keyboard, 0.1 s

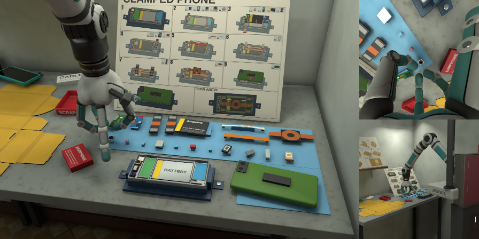R -180 450 621, 3 100 -1, -98 3 18, 18, tips 0 -17 133, 112 -36 130, 10 14 133, -10 14 133, -112 -36 130. Base. Camera 485, -2 57 82, 100 4 0

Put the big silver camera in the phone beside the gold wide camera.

> f3 s1 e1
